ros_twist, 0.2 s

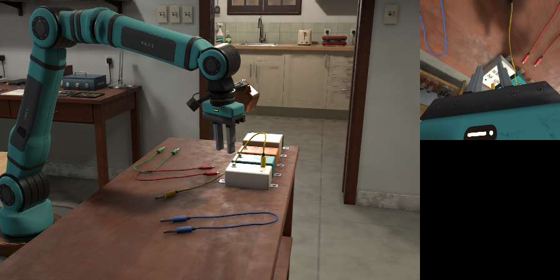R 826 134 131, 2 10 -99, -98 19 0, 31. Camera 1442 -791 452, -56 78 -26, 81 59 0

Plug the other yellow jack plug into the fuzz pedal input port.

twist: {linear: {x: -0.011, y: -0.060, z: 0.013}, angular: {x: -0.64, y: 0.10, z: 0.19}}
gripper: {position: 0.031}
